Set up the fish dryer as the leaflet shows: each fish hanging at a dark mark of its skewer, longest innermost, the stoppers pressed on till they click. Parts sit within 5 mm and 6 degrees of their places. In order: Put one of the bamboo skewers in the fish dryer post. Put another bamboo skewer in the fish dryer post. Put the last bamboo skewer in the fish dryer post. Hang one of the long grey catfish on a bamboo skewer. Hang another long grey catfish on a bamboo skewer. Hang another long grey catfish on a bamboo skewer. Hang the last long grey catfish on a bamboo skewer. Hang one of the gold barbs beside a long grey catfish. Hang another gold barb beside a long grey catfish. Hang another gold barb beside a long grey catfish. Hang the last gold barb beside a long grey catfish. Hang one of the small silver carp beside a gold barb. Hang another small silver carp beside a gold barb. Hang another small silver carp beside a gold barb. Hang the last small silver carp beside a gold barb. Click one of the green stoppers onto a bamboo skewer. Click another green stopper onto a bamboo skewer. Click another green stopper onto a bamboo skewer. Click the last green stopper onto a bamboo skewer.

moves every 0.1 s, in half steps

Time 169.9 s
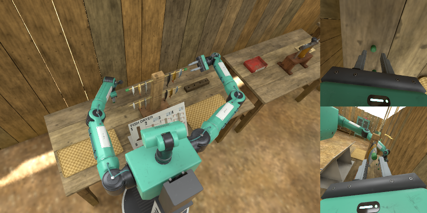C556 R568775514412500453459450577032e638773448 L428859497500600499547499412038e422780406

L503520498
L506542498500500503500
L505550496
L500540497
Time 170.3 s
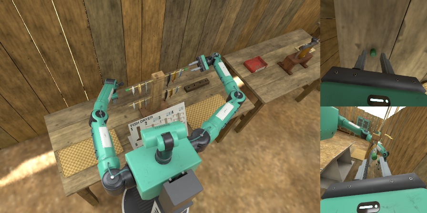C556 R568775514412500453459450577032e638773448 L429866497499600499547499412038e426785407

L498524497
L501512494
hold
hold
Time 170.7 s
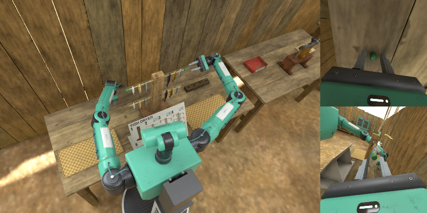C556 R568775514412500453459450577032e638773448 L429870497499600499547500412038e428788408

hold
L499496496502500499462
hold
L499498496
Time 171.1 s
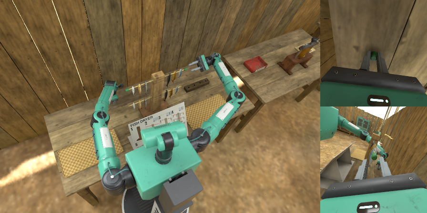C556 R568775514412500453459450577032e638773448 L429870497500600500547500412017e427787407

hold
hold
hold
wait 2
L501474494
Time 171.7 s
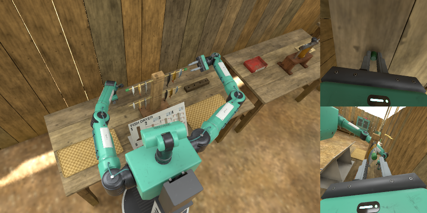C556 R568775514412500453459450577032e638773448 L429870497500600500547500412017e427787408

R493500500502500496506 L500452493
R471514521505500486500 L490446480500500500500
R446528544508500474500 L483458463
R427528556510500463500 L473468456
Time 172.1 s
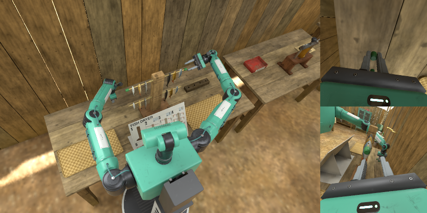C556 R560779521413513453453453574038e632772453 L427860493499600500547500412017e418779404

R422518549512502459500 L467476458e448468476
R424504538513502461500e426462544 L464482462e456476477
R428494530513504461500 L462484466e466484480
R428482520513504461500 L459490471
